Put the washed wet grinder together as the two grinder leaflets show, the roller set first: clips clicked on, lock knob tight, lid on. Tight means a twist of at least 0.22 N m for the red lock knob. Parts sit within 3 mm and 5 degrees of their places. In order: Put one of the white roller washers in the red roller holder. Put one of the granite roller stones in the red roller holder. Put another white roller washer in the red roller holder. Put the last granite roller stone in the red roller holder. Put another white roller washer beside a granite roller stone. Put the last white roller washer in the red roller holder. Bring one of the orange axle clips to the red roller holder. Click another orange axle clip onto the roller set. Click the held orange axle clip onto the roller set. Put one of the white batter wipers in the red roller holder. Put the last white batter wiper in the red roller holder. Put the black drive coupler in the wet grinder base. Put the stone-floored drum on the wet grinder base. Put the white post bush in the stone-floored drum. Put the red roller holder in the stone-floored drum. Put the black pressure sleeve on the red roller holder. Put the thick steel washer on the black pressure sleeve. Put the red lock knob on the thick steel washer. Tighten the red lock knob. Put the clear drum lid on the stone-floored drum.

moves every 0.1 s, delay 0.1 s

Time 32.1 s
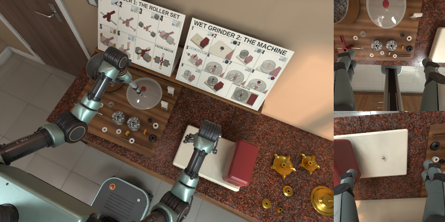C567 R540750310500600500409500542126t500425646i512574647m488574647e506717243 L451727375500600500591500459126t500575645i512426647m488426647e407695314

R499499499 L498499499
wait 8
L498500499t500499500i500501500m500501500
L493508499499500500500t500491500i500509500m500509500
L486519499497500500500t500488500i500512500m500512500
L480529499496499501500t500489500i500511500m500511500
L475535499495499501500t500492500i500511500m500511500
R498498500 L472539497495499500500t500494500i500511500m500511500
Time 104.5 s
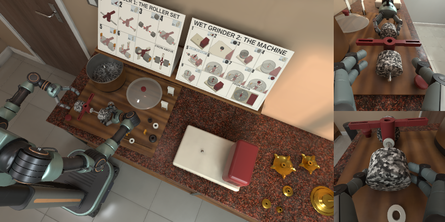C567 R403813373417549529533500594068t500455645i512540641m488540642e412758292 L355797391582545465461500408088t500553646i512448647m488448647e275762339

R482498506
R482497505
R484497505
R484497505
R486497504
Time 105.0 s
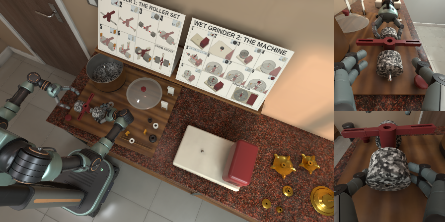C567 R394813376418549529533500594068t500455645i512540641m488540642e405759293 L355797392582545465461500408088t500553646i512448647m488448647e275762339

R489498503
R494498501
R497497500
hold
hold
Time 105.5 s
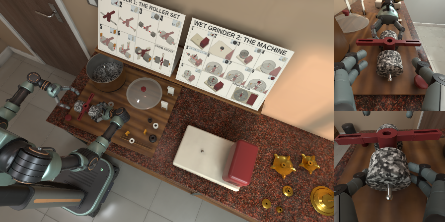C567 R388813379418549529533500594068t500455645i512540641m488540642e402760294 L355797392582545465461500408088t500553646i512448647m488448647e275762339

R499499499t500526495i500481497m500482498
Rt500509499i500493499m500494499
Rt500499500i500501501m500501501
Rt500498500i500502503m500502503
Rt500497501i500503505m500503504
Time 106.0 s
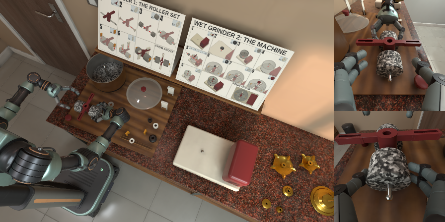C567 R388813379417549529533500594070t500454645i512542642m488541642e402760294 L355797391582545465461500408088t500553646i512448647m488448647e275762339

Rt500497501i500503504m500503503
Rt500494501i500508502m500509502
Rt500496500m500507501
hold
hold
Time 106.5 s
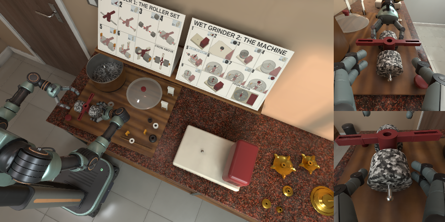C567 R388813379417548529533500594086t500447646i512551647m488551647e402760294 L355797391582545465461500408088t500553646i512448647m488448647e275762339

R501497499
R505489497
R509480495
R512474494
R512472494
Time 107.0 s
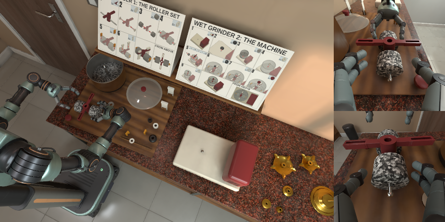C567 R391807378418549529533500594087t500447646i512552647m488552647e403760292 L355797392582545465461500408088t500553646i512448647m488448647e275762339

R510476495
R507482496500500500500
R504489498
hold
hold
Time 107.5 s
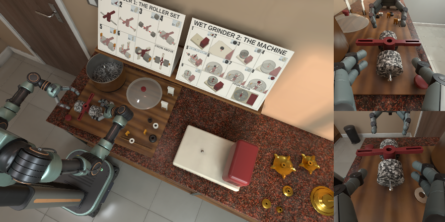C567 R395798376418549529533500594087t500447646i512552647m488552647e407760288 L355797391582545465461500408088t500553646i512448647m488448647e275762339

hold
R507500493499500496500t500511496i500492500m500493500
R516501486497500491500t500515491i500488495m500489496
R523502480496500487500i500488493m500489494
R529503476495500484500t500507492i500487485m500487486
R532504473493501481500t500509491i500489488m500488487
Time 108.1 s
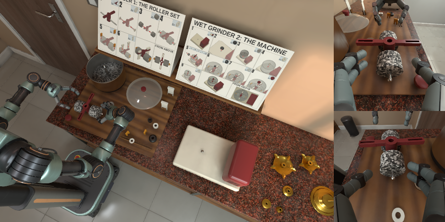C567 R400798372422557527533500594066t500460640i512542644m488543645e410759284 L355797392582545465461500408088t500553646i512448647m488448647e275762339

R534503471492501480500t500508496i500501501m500500501
R534503470492500479500t500508500i500497503m500497503
R535503469492500478500t500495502i500497497m500498496
R533503470492501480500t500495498i500498494m500498493
R533503469492501480500t500499497i500500496m500500495
